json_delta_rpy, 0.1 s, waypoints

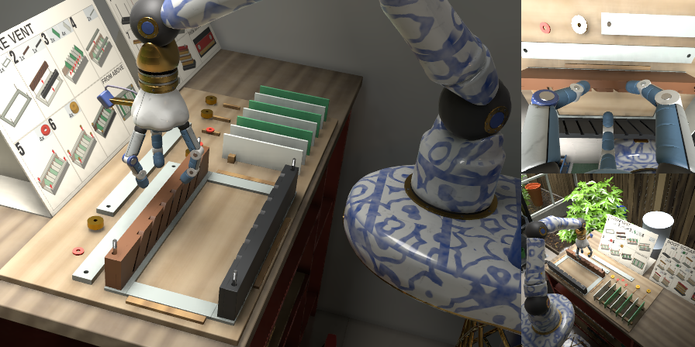R 520 183 117, -6 0 -100, -47 -88 3, 60, tips 0 -38 147, 33 19 147, -33 19 147. Camera 147 1092 707, 19 -84 -51, -96 -28 9

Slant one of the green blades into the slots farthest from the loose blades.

{"arm": {"position": {"x": -25.2, "y": -83.0, "z": 4.4}, "rotation": {"roll": 1.1, "pitch": -1.3, "yaw": 21.7}, "grip": 0.16, "thumb": {"thumb_x": 0.0, "thumb_y": 20.2, "thumb_z": -0.9}, "index": {"index_x": -17.1, "index_y": -10.3, "index_z": -0.9}, "middle": {"middle_x": 17.4, "middle_y": -9.9, "middle_z": -0.9}}}
